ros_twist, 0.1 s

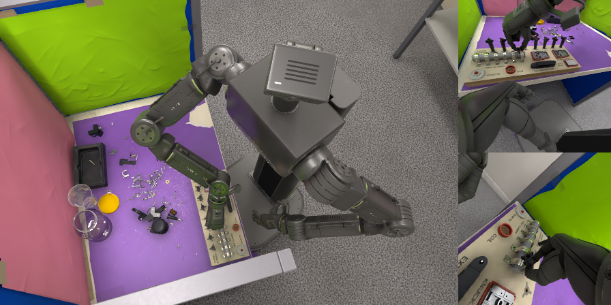R 311 57 46, 20 -12 -97, 51 86 0, 2, tips 13 28 104, 13 48 106, 6 37 56, -8 34 50, -18 33 45. L 120 127 41, -48 -49 -73, -88 30 38, 81, tips 13 10 103, 18 -89 104, 3 -90 105, -11 -90 102, -24 -88 86. Base. Camera 457 249 1385, -25 -26 -93, -79 61 4

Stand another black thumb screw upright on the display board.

right_twist: {linear: {x: 0.000, y: 0.000, z: 0.037}, angular: {x: 0.00, y: 0.00, z: 0.00}}
right_gripper: {position: 0.000}
right_thumb: {thumb_x: 0.000, thumb_y: 0.000, thumb_z: 0.000}
right_index: {index_x: 0.000, index_y: 0.000, index_z: 0.000}
right_middle: {middle_x: 0.000, middle_y: 0.000, middle_z: 0.000}
right_ring: {ring_x: 0.000, ring_y: 0.000, ring_z: 0.000}
right_little: {little_x: 0.000, little_y: 0.000, little_z: 0.000}
left_twist: {linear: {x: 0.000, y: 0.000, z: 0.000}, angular: {x: 0.00, y: 0.00, z: 0.00}}
left_gripper: {position: 0.081}
left_thumb: {thumb_x: 0.000, thumb_y: 0.000, thumb_z: 0.000}
left_index: {index_x: 0.000, index_y: 0.000, index_z: 0.000}
left_middle: {middle_x: 0.000, middle_y: 0.000, middle_z: 0.000}
left_ring: {ring_x: 0.000, ring_y: 0.000, ring_z: 0.000}
left_little: {little_x: 0.000, little_y: 0.000, little_z: 0.000}
cmd_vel: {linear: {x: 0.000, y: 0.000}, angular: {z: 0.00}}
